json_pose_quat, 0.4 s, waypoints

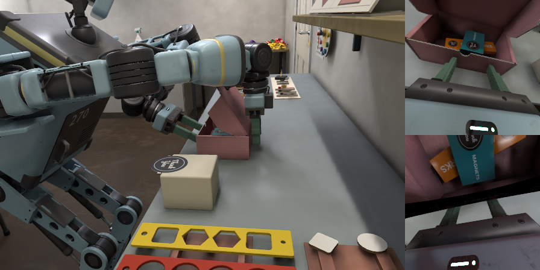R 656 -65 42, 3 0 -100, 0 100 0, 60. L 488 -51 42, 89 1 -46, 1 -100 -1, 70. Base. Camera 687 -851 349, -21 91 -36, 98 20 -7
{"right": {"position": [0.656, -0.065, 0.042], "rotation": [0.017, 0.001, 1.000, 0.001], "gripper": 0.060}, "left": {"position": [0.488, -0.051, 0.042], "rotation": [0.006, -0.855, -0.004, -0.518], "gripper": 0.070}, "base": [0.000, 0.000, 0.000]}

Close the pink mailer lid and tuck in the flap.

{"right": {"position": [0.661, -0.065, 0.033], "rotation": [0.155, 0.002, 0.988, -0.001]}, "left": {"position": [0.488, -0.051, 0.041]}}
